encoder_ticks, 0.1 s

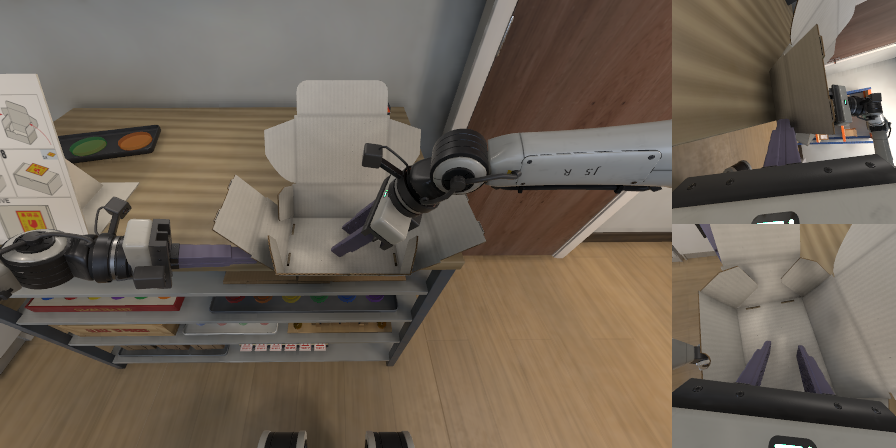R joints 99 38 -110 111 -91 42 6, 463 -17 839, 21 51 -84, 93 -37 0, 48. L joints 51 81 -77 118 -28 31 -8, 407 151 863, 28 -89 -37, -1 -38 92, 0. Torso joints 276. Base. Head 0 49. Camera 146 0 1242, 66 0 -75, 0 -100 0
3177,2479,802,3316,1008,2520,2113,48,2632,2966,1177,3389,1724,2406,1962,0,276,0,0,2048,2049,2602

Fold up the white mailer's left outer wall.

3165,2468,791,3306,997,2519,2117,48,2739,2917,1139,3371,1590,2463,2135,0,274,0,0,2048,2050,2601
